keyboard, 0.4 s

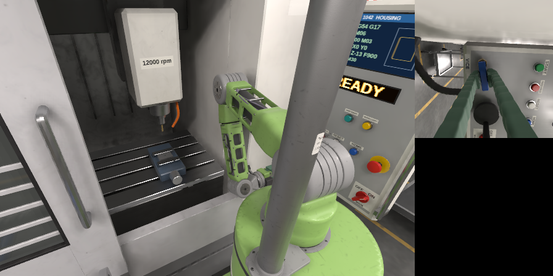R 414 610 788, 89 0 46, -8 -98 16, 16. Camera 1596, 0 51 86, 100 0 0

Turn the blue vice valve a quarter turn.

> a2 r9 w3 k15 l7 x8
